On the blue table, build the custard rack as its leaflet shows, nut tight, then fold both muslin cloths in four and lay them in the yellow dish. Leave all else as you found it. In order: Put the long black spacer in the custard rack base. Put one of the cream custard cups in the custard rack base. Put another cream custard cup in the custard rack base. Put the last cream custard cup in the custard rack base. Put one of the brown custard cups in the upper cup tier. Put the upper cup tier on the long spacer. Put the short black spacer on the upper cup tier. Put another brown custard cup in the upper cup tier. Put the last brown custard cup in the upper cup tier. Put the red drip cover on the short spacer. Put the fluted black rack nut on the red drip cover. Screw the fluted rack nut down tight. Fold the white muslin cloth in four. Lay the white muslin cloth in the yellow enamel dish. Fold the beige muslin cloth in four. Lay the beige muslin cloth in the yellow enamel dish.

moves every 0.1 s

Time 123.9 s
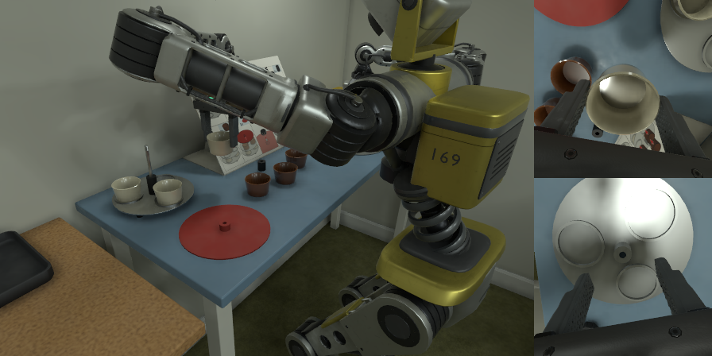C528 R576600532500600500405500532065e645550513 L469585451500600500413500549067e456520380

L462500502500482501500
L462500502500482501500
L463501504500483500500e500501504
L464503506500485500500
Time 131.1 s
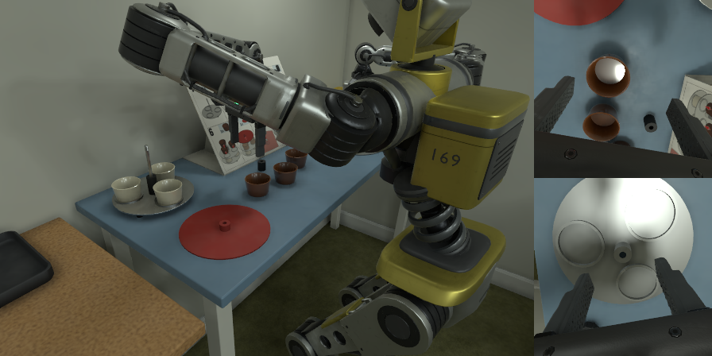C528 R576600532500600500405500532065e645550513 L488590451500600500442500582097e457519388

L516520499500507500500
L507519499500503500500
L502515500
L500508500
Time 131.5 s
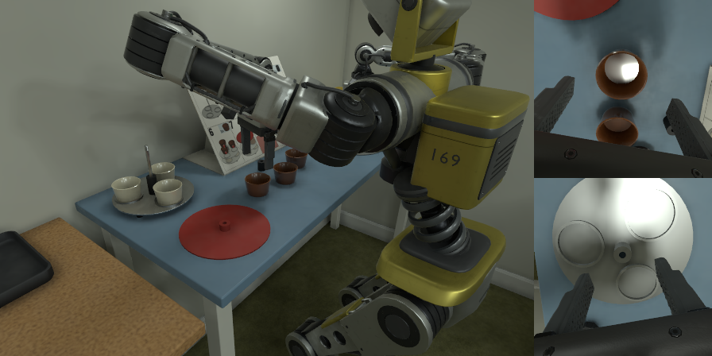C528 R576600532500600500405500532065e645550513 L493597450500600500448500585097e457522392

L500503500
hold
hold
L500503500
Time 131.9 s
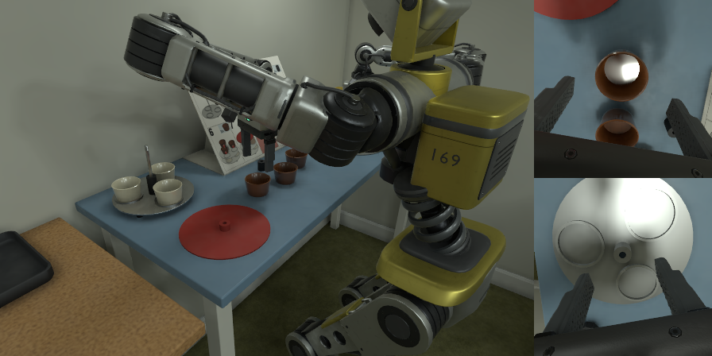C528 R576600532500600500405500532065e645550513 L493599450500600500448500585097e457522392

L500507499500501500500
L500512499
L499514499
L500514499e499503503
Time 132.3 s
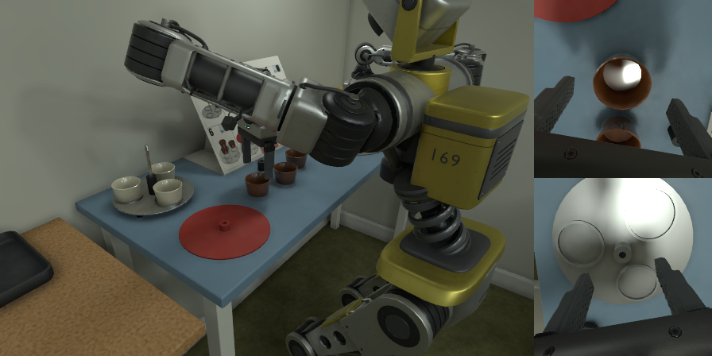C528 R576600532500600500405500532065e645550513 L493603450500600500448500586097e456525393

L500514499
L500515500
L500515500
L500513500
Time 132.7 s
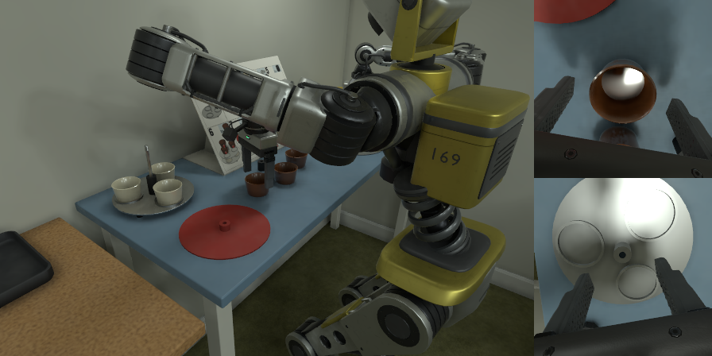C528 R576600532500600500405500532065e645550513 L493610450500600500448500586097e456527395

L500511500
L500508500
L500505500
L500503500
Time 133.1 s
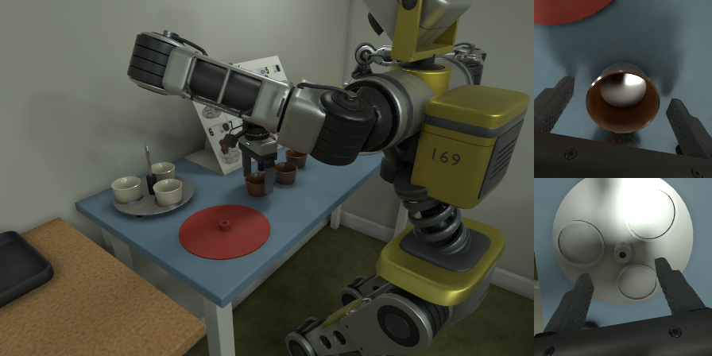C528 R576600532500600500405500532065e645550513 L493613450500600500448500586097e456529396

hold
hold
hold
L500500500500500500496
hold
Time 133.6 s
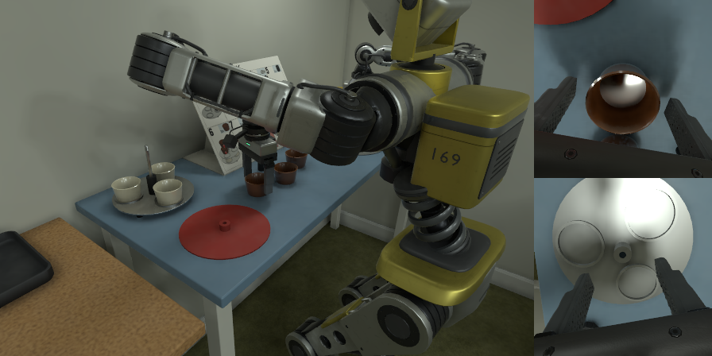C528 R576600532500600500405500532065e645550513 L493614450500600500448500586093e455529396

L500500500500500500496
hold
L500500500500500500496
hold
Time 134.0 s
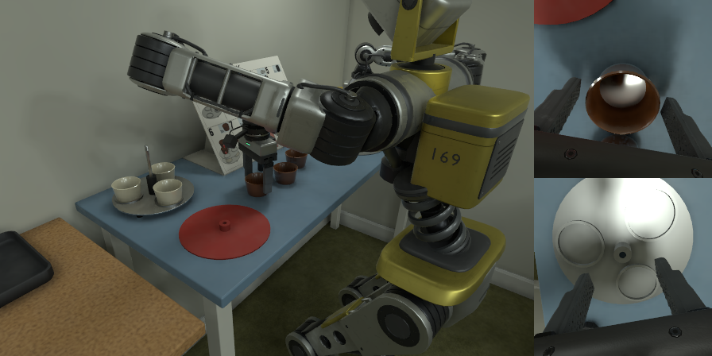C528 R576600532500600500405500532065e645550513 L493614450500600500448500586085e455529396

L500500500500500500496
hold
L500500500500500500496
hold
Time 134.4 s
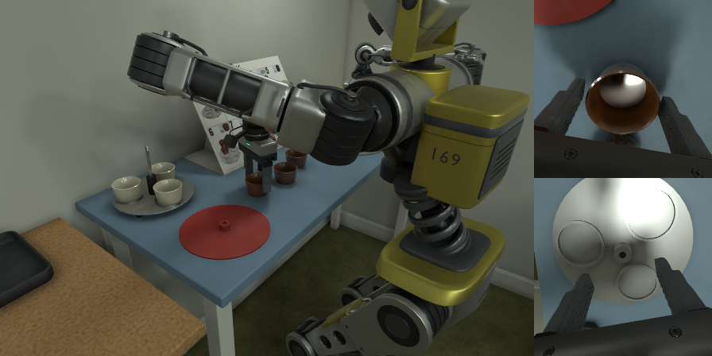C528 R576600532500600500405500532065e645550513 L493614450500600500448500586077e455529396

L500500500500500500496
hold
L500500500500500500496
hold
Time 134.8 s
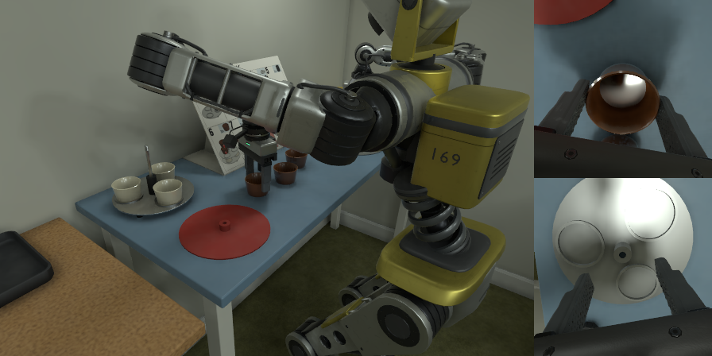C528 R576600532500600500405500532065e645550513 L493614450500600500448500586069e455529396

L500500500500500500496
hold
L500500500500500500496
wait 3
R500502500500501500497 L500494500
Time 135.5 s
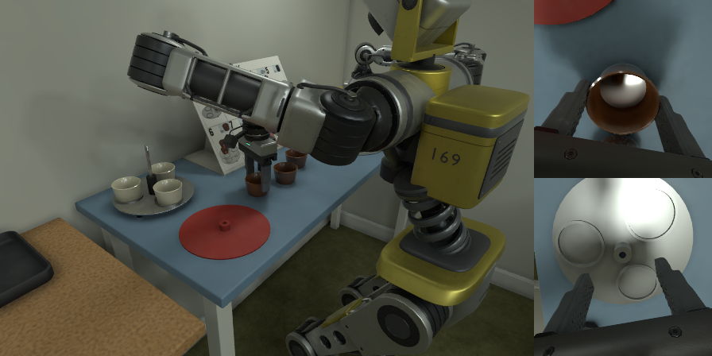C528 R576600532500600500405500532065e645550513 L493614450500600500448500586066e455529396

R500505500 L500488500
R500507500 L500483500
R500508500 L500480500
R500508500 L500479500
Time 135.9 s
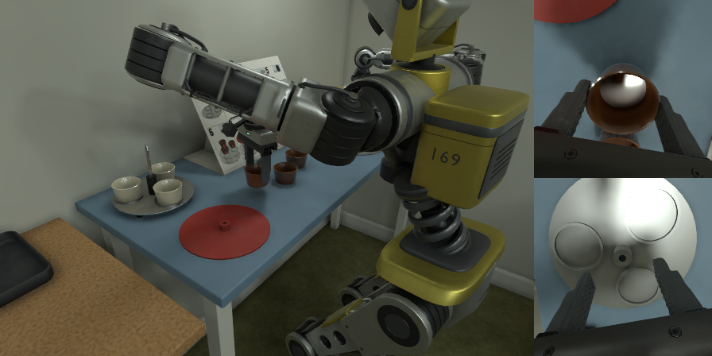C528 R576603532500600500405500533062e645550513 L493607450500600500448500586066e456526393

R500509500501500500496 L500479499
R500509500 L499479497e502488491
R500508499 L498480495500501500500e502488489
R500508500 L498481492500503500500
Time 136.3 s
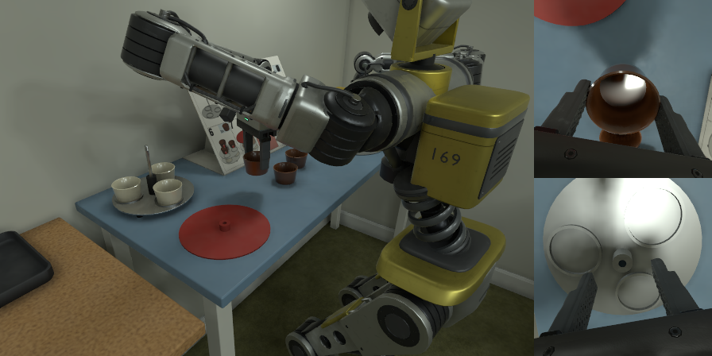C528 R576607532500600500405500533058e645551513 L492597448500600500449500586066e457521390

R501509500500500501500 L498483489500506500500
R500509500 L497485486500507500500
R500508500500500500497 L496486485499507500500
R500508500500500500497 L496487484499506500500
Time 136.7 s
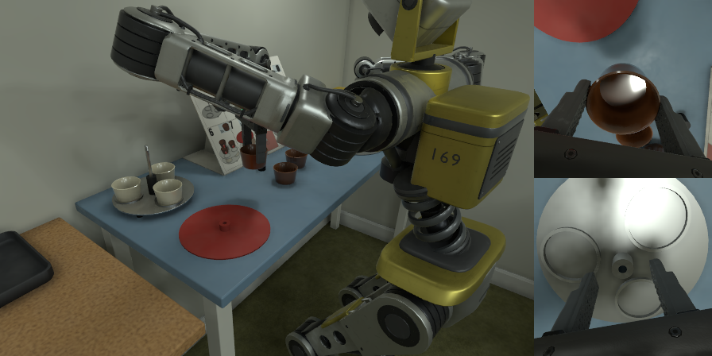C528 R576611532500600500405500533055e645552513 L491590442500600500458500591066e456520382

R500509500 L496487483500506500500
R500509500 L496487484500507500500
R500508500 L497488484500507500500
R500508500 L497489486500505500500
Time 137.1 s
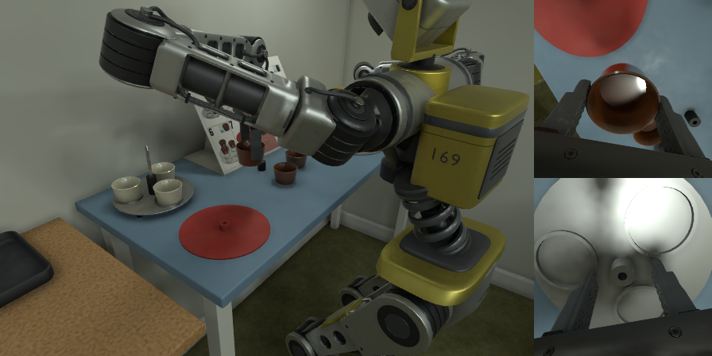C528 R576615532500600500405499533055e645553513 L489585435500600500468500595066e455520373

R500507500 L497490488500505500500
R500505500 L497492491499504500500
R500503500 L498495493499502500500
L499498496500501500500
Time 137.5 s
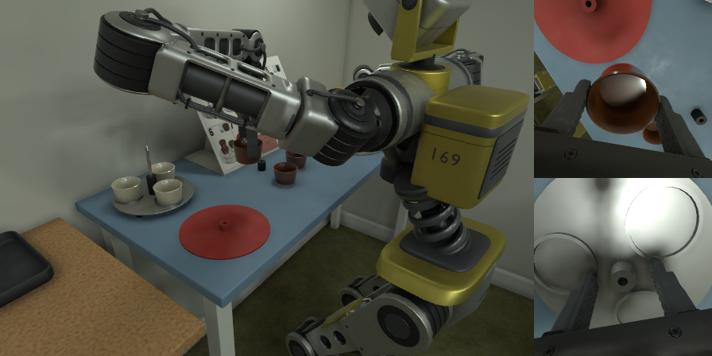C528 R576617532500600500405500533055e645553513 L488582431500600500472500596066e456520367

hold
hold
hold
R500500500500500500460
R500500500500500500460
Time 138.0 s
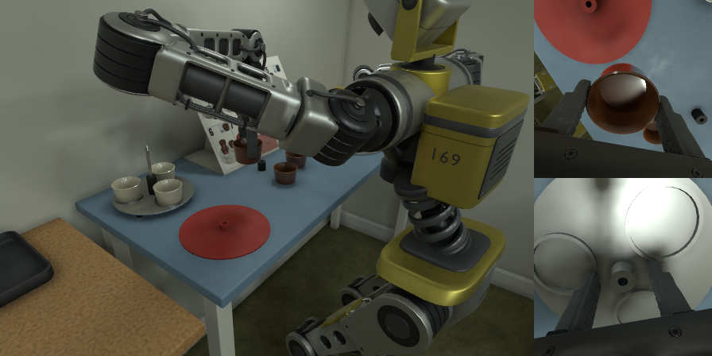C528 R576617532500600500405500533050e645553513 L488582431500600500472500596066e456521367

R500500500500500500465
hold
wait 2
R500492500
R500482500
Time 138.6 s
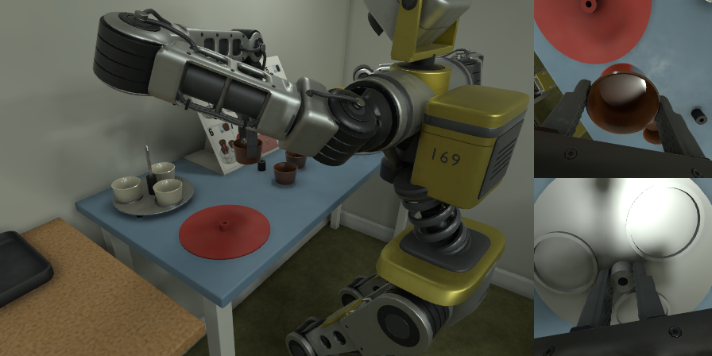C528 R576616532500600500405500532022e645553513 L488582431500600500472500596066e456521367

R500473500
R500468500
R499465500
R499466500
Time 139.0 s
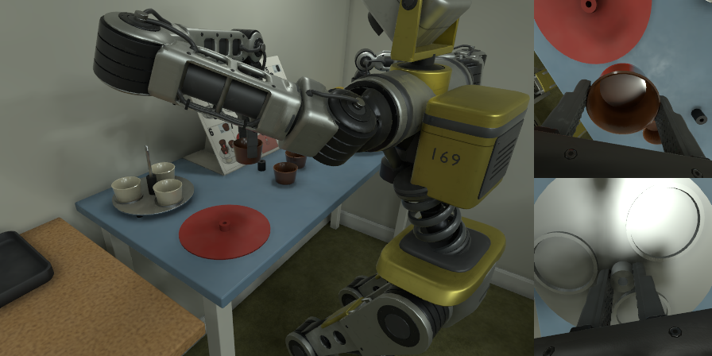C528 R576603532499600500405499533022e645551513 L488582431500600500472500596066e456521367

R496468497
R492470494500501500500
R486474490500507500500
R480480486500514500500
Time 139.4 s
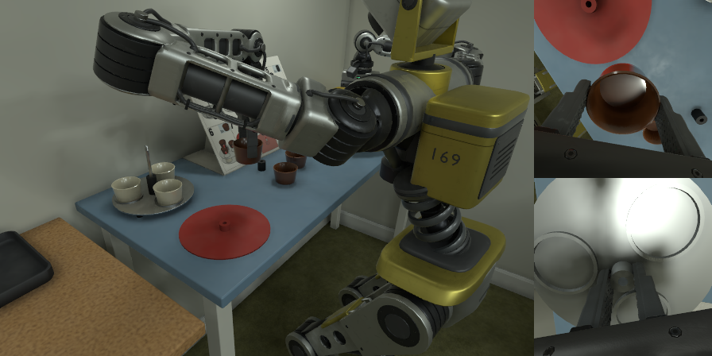C528 R572590529500600500407499537022e642549515 L488582431500600500472500596066e456521367

R476486482500515500500e478493510 Le500500500
R475490481500514500500
R475491481500514500500
R475491482500514500500
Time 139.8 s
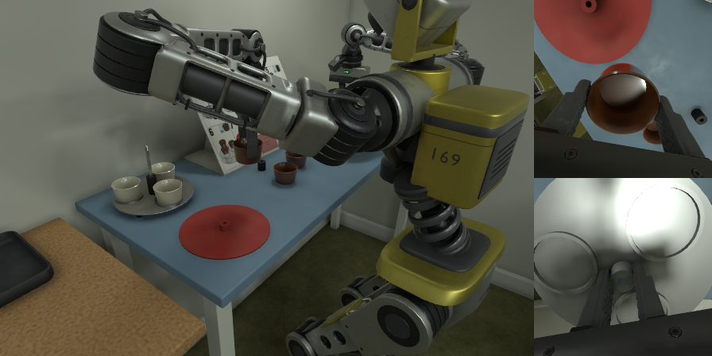C528 R561585522500600501418500557022e631546520 L488582431500600500472500596066e456521367

R474491481500514500500
R474492481500514500500
R475491481500514500500
R475491481500514501500
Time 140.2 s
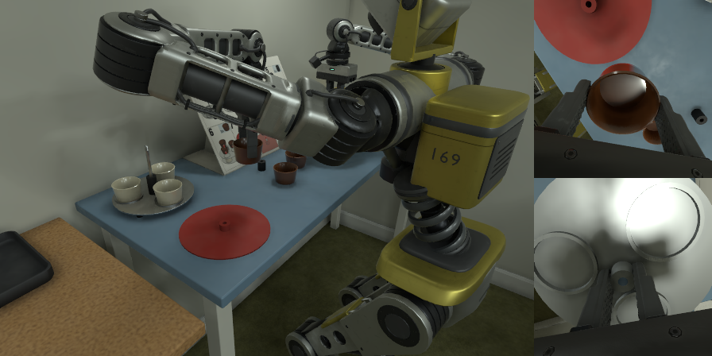C528 R550582513501600501432500573022e619544523 L488582431500600500472500596066e456521367

R474491481500514501500
R475491482500513500500e471490501
R478492483500512500500
R481493485500511500500
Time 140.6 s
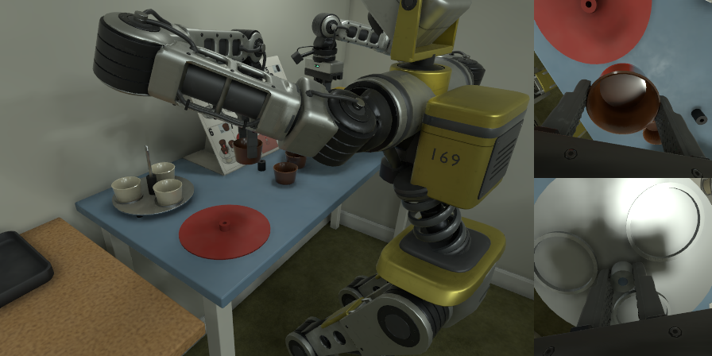C528 R539578505500600501448500586022e606541524 L488582431500600500472500596066e456521367

R485495489500508500500
R490496493500505500500e489491498
R495498497e497493499
R498498499500501501500
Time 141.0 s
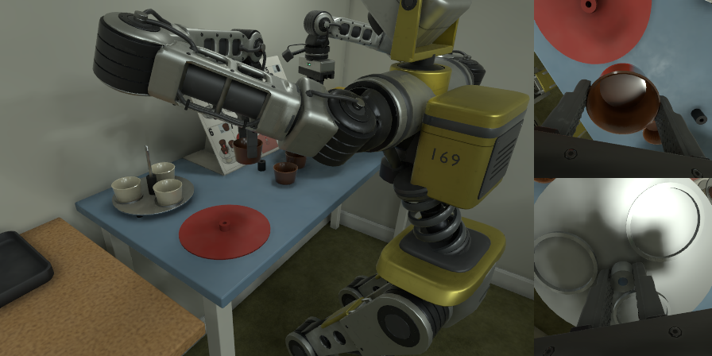C528 R534577502500600501456500590022e601538523 L488582431500600500472500596066e456521367

hold
R501499500
hold
B500500506
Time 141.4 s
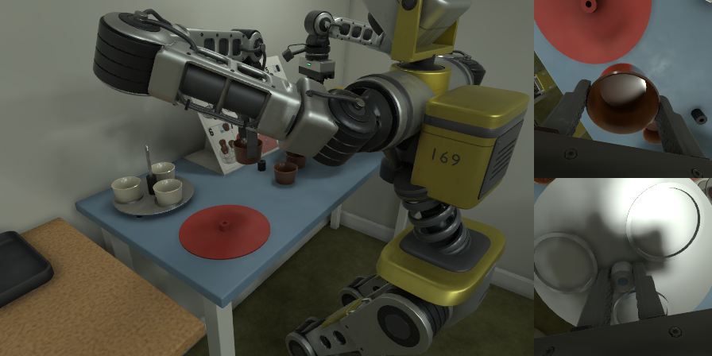C528 R534577502500600501456499590022e601538523 L488582431500600500472500596066e456521367

B500500516
B500500527
R499499499 B500500537
B500500547
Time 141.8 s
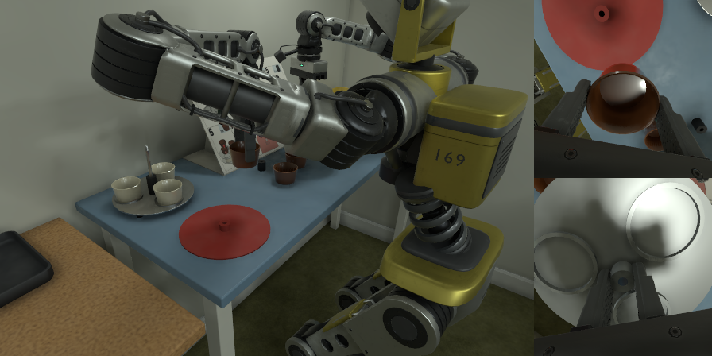C528 R526577499500600500450500586022e591538525 L486582424500600500465500594066e459521358

B500500556
L500499499 B500500563
R499499499 B500500568
B500500573
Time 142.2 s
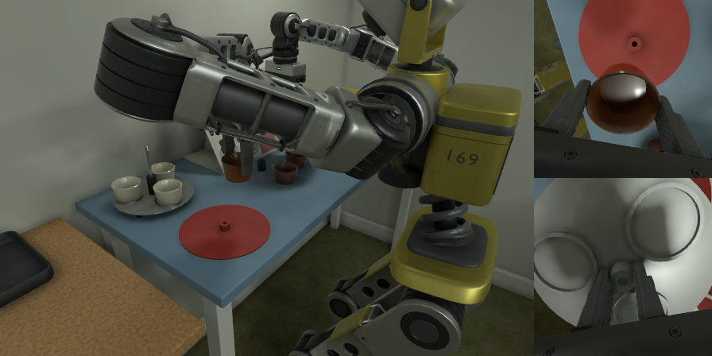C528 R509577488500600500434500575022e568538526 L484582407500600500448500585066e469521337

B500500576
B500500577
B500500577
B500500575
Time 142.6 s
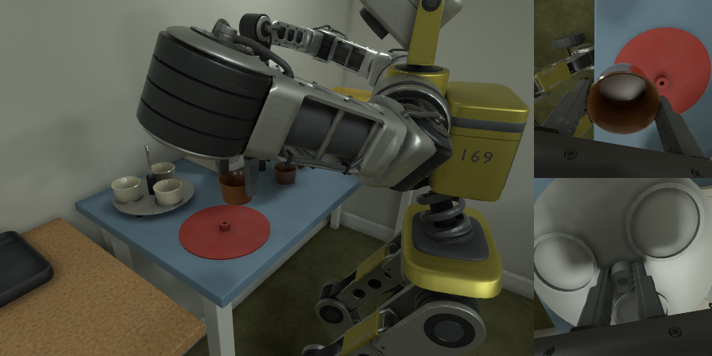C528 R491577470500600500418500558022e539538521 L485581386500600500429500571066e488521314

B500500571
B500500565
B500500558
R500499501 B500500550
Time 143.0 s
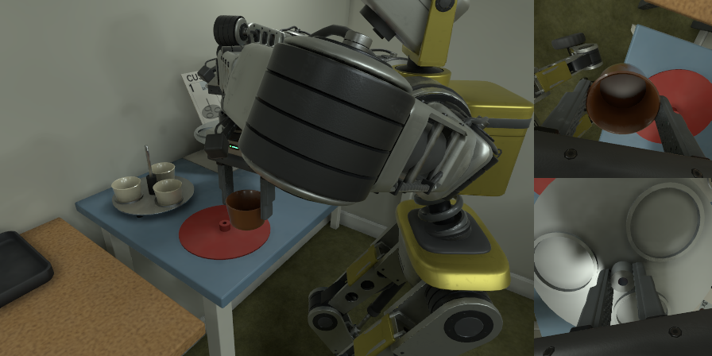C528 R479577452500600500408500540022e516538511 L490582368500600500416500555066e508521298

B500500542
B500500532
R501499501 L500500501 B500500521
B500500510
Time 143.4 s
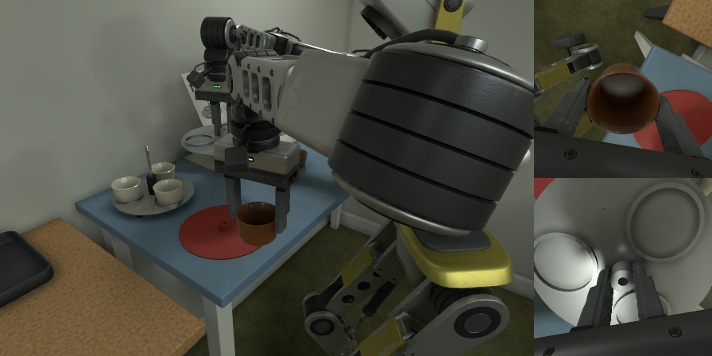C528 R474577442500600500405499530022e505538505 L494582360500600500411500546066e519521292

hold
hold
hold
hold
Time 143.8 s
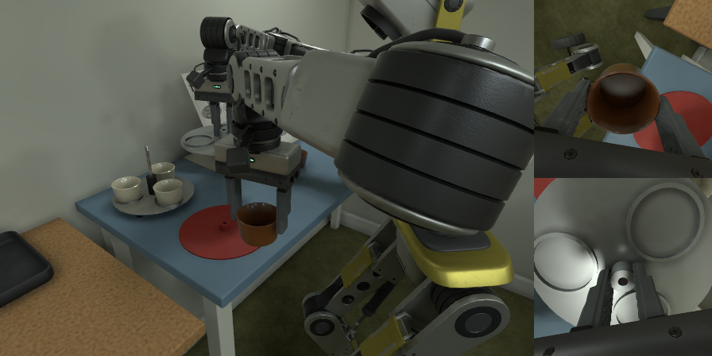C528 R474577442500600500405499530022e505538505 L495582360500600500411500546066e519521292

R493499500
R485499501
R479500501
R475501501
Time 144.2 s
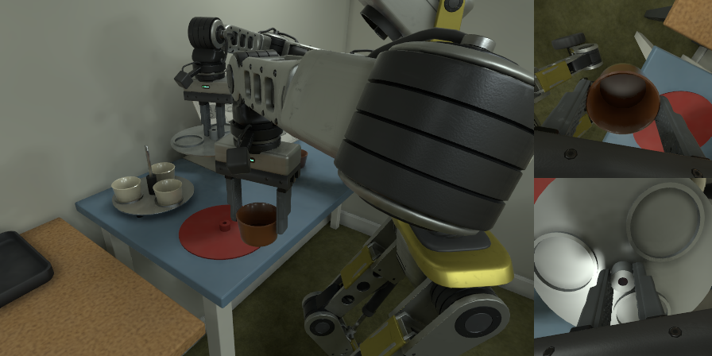C528 R467577442500600500405500530022e503538503 L495582360500600500411500546066e519521292

R473500501
R472500501500501500500
R473500501
R473500501
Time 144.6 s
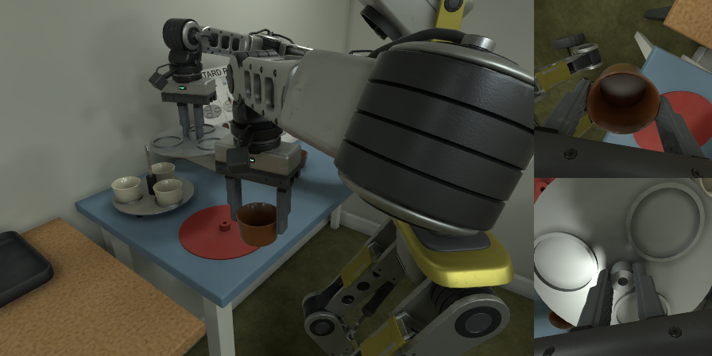C528 R455578443500600500405500531022e499539498 L495582360500600500411500546066e519521292

R473500501
R473500501
R473499501500501501500
R473499501
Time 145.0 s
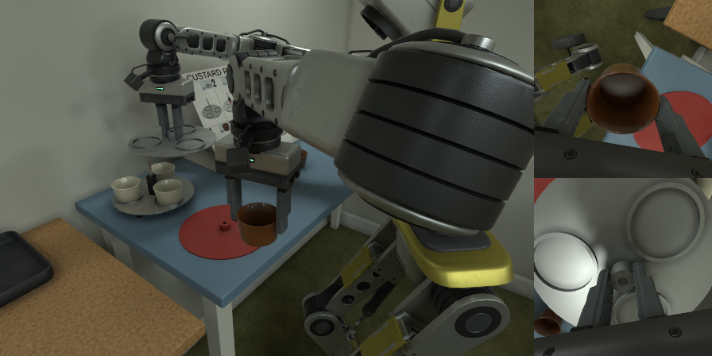C528 R444578443500600500405500531022e496539491 L495582360500600500411500546066e519521292

R472500501
R473500501
R476500501
R479499500
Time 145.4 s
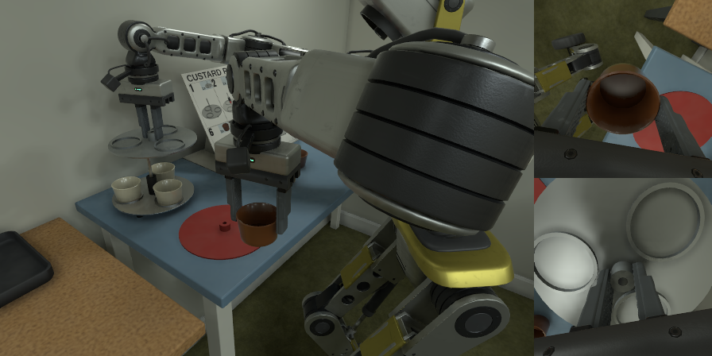C528 R431578444500600500405500531022e492538482 L495582360500600500411500546066e519521292

R484499500
R489499500
hold
R499499500
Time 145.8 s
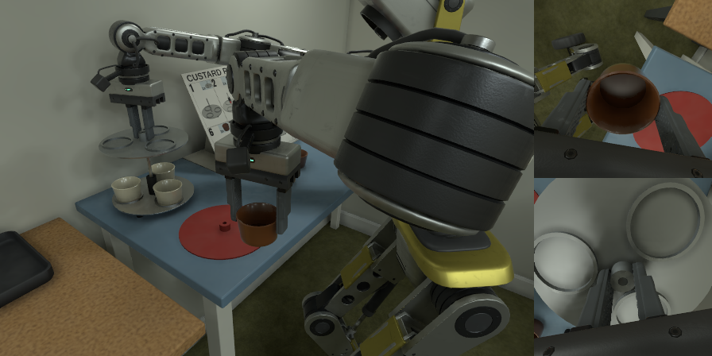C528 R427578444500600500405500531022e490537476 L495582360500600500411500546066e519521292

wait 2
R500499500
R500500500500501500500
R500501500
R500502500
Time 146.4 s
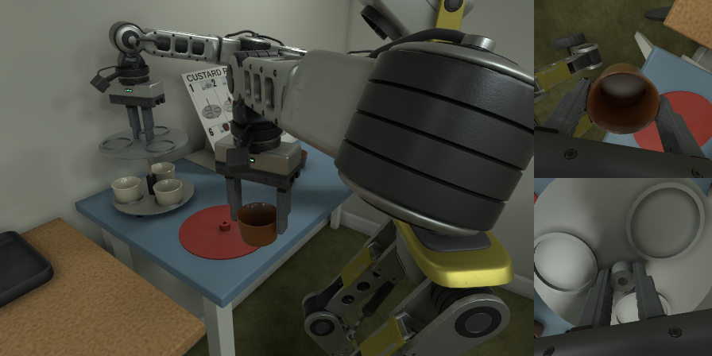C528 R427579444500600500405499532022e490538476 L495582360500600500411500546066e519521292

R500502500
R500502500
R500502500
R500502500
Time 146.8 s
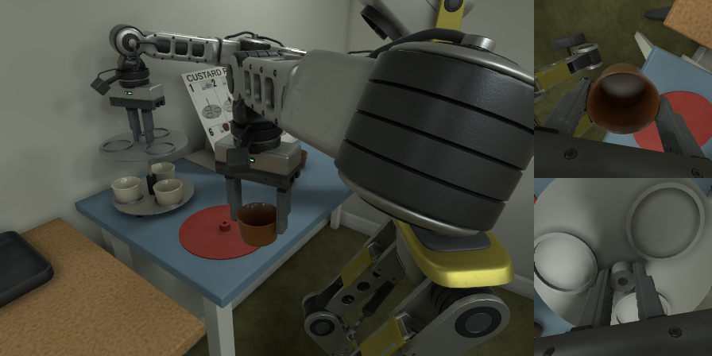C528 R427580444500600500405499532022e490538476 L495582360500600500411500546066e519521292

R500503500
R500503500
R500502500
R500504500
R500499500
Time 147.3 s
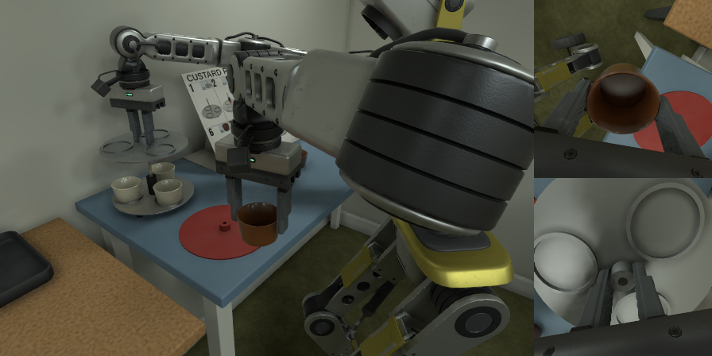C528 R427581444499600500405499532022e490539476 L495582360500600500411500546066e519521292

hold
hold
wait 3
R501499500
hold
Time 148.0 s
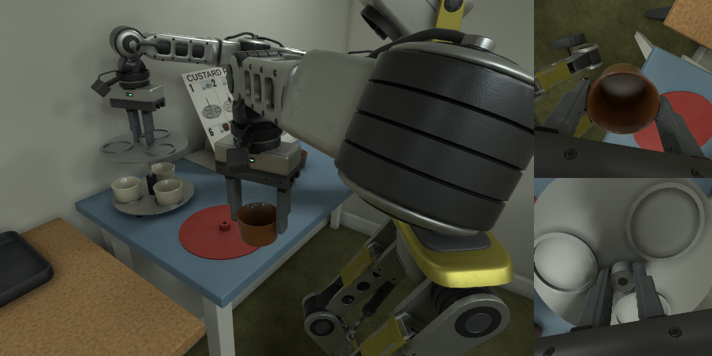C528 R427581444500600500405499532022e490539476 L495582360500600500411500546066e519521292

R501499501
R501499501
R501500500
hold
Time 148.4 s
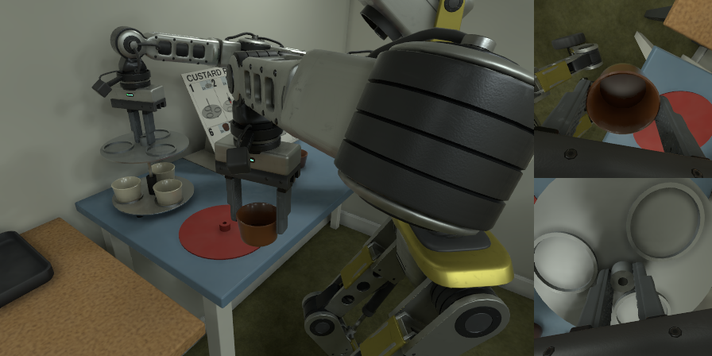C528 R427581444500600500405499532022e490539477 L495582360500600500411500546066e519521292

R501501500
R501501500
R500501500
R500501500
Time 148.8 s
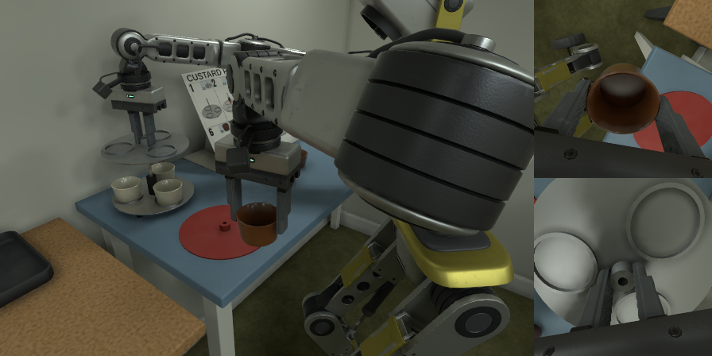C528 R427582444500600500405500532022e491539477 L495582360500600500411500546066e519521292

R500501499
R500501500
hold
R501501500
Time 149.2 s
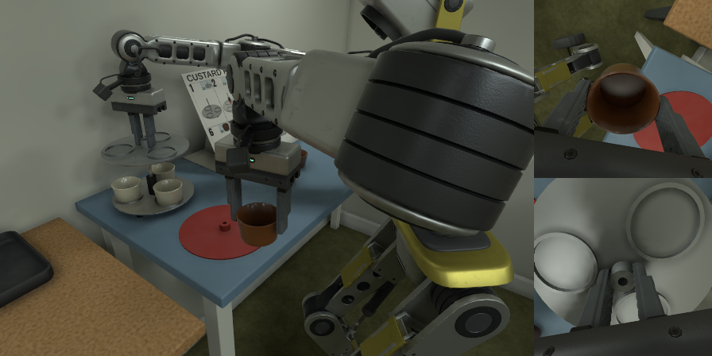C528 R427583444500600500405500532022e490540477 L495582360500600500411500546066e519521292

hold
R500501500
hold
hold
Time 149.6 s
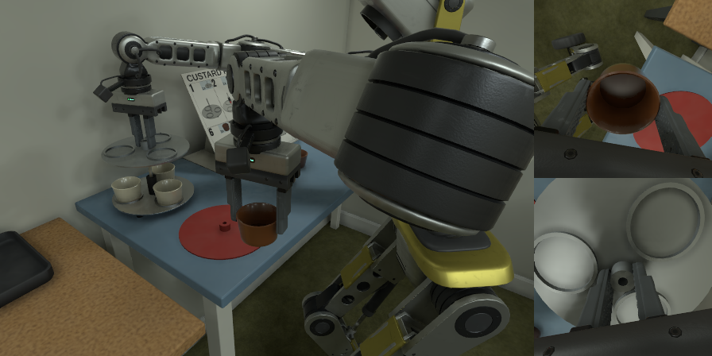C528 R427584444500600500405500532022e490540478 L495582360500600500411500546066e519521292

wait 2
R500500499
R500501500
R501503500
R501504500
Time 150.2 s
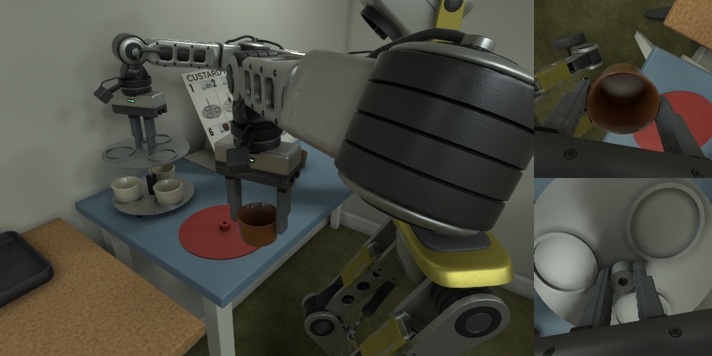C528 R427585444499600500405499532022e491541478 L495582360500600500411500546066e519521292

R500505500
R500499500500500500500
hold
hold
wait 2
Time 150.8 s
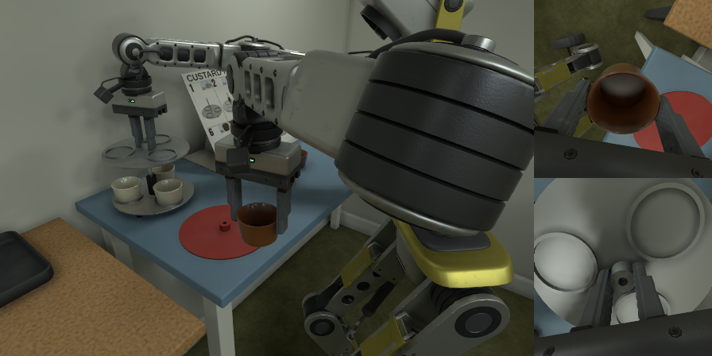C528 R427585444499600500405499532022e491541478 L495582360500600500411500546066e519521292

hold
R500499500500500499500
R501500500
R501501499
R501502500
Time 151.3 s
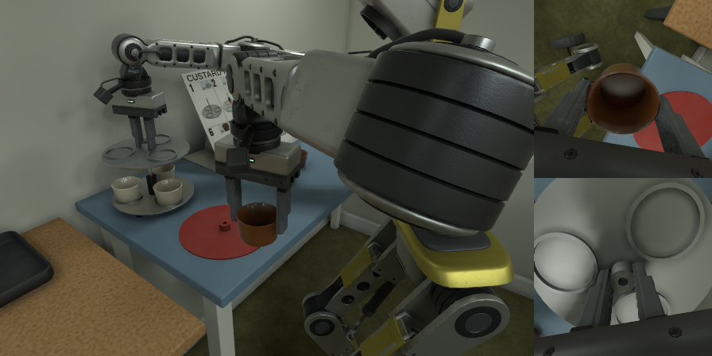C528 R427585444500600500405500532022e490541478 L494582360500600500411500546066e519521292

R500502500
R500502499
R500502499
R501502500
